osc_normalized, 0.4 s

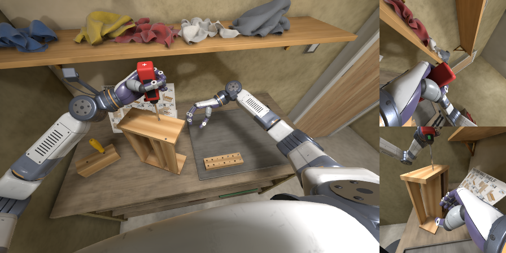R 497 -142 252, -49 48 -73, 46 85 25, 34, tips 15 23 125, 21 71 125, 4 72 125, -13 72 122, -27 74 109. L 468 -27 513, -40 -91 11, -91 39 -11, 0, tips 19 -40 119, 21 -53 120, 6 -43 118, -11 -42 111, -27 -61 110. Base. Head -14 52. Camera 120 -19 737, 60 -15 -79, -24 -97 0

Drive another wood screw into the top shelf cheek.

[0.066, 0.376, -0.246, 0.032, 0.361, -0.160, 0.29, 0.000, 0.000, 0.000, 0.000, 0.000, 0.000, 0.000, 0.000, 0.000, 0.000, 0.000, 0.000, 0.000, 0.000, 0.000, 0.002, -0.004, -0.007, 0.000, 0.000, 0.000, 1.00, 0.000, 0.000, 0.000, 0.000, 0.000, 0.000, 0.000, 0.000, 0.000, 0.000, 0.000, 0.000, 0.000, 0.000, 0.000, 0.000, 0.000, 0.000, 0.000, 0.000]
